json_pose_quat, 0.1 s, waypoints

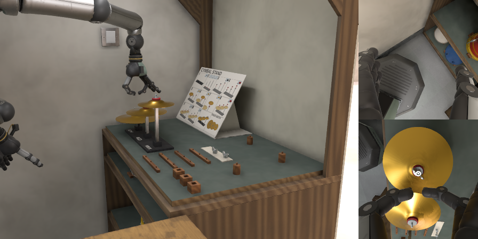R 674 -258 991, 0 -1 -100, 95 -30 0, 13, tips 0 -17 129, 23 102 130, 0 13 129, -23 102 130. L 207 -82 773, 53 15 -83, 37 -93 6, 126, tips 0 76 145, 23 -74 147, 0 -74 147, -23 -74 147. Base. Camera -430 -1336 1254, 77 59 -24, 61 -80 -1
{"right": {"position": [0.674, -0.258, 0.991], "rotation": [0.002, 0.807, 0.590, -0.003], "gripper": 0.013, "thumb": [0.000, -0.017, 0.129], "index": [0.023, 0.102, 0.130], "middle": [0.000, 0.013, 0.129], "ring": [-0.023, 0.102, 0.130]}, "left": {"position": [0.207, -0.082, 0.773], "rotation": [0.024, -0.938, -0.188, -0.290], "gripper": 0.126, "thumb": [0.000, 0.076, 0.145], "index": [0.023, -0.074, 0.147], "middle": [0.000, -0.074, 0.147], "ring": [-0.023, -0.074, 0.147]}, "base": [0.000, 0.000, 0.000]}

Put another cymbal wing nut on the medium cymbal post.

{"right": {"position": [0.673, -0.257, 1.018], "rotation": [0.000, 0.812, 0.584, -0.004], "gripper": 0.019, "thumb": [0.000, -0.019, 0.129], "index": [0.023, 0.103, 0.128], "middle": [0.000, 0.017, 0.131], "ring": [-0.023, 0.103, 0.128]}, "left": {"position": [0.208, -0.081, 0.772], "rotation": [0.025, -0.939, -0.187, -0.289]}}
